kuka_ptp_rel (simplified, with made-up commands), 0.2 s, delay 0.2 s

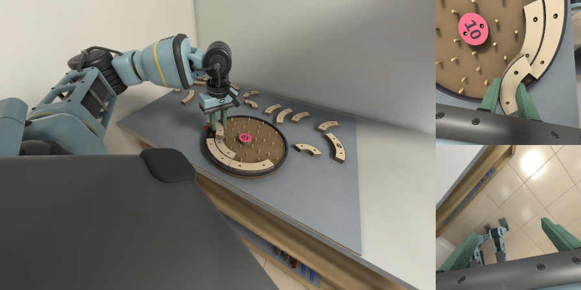R joints 153 73 -90 129 -67 105 -112, 376 -328 181, 0 0 -100, -17 -99 0, 110. L joints 131 74 -88 115 -86 95 -60, 456 383 77, 0 0 -100, -98 20 0, 28. Torso joints 266. Base. Head 52 47. Camera 205 63 406, 42 54 -73, 79 -62 0

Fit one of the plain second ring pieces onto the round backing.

R: PTP_REL {A1 -0.76, A2 0.21, A3 -0.54, A4 0.33, A5 -0.76, A6 -0.68, A7 -0.16}
L: PTP_REL {A1 -0.91, A2 -8.01, A3 -0.52, A4 -4.07, A5 -0.63, A6 -0.66, A7 -11.04}
L: GRIP(25.7)
SET_torso({t1 5.8})
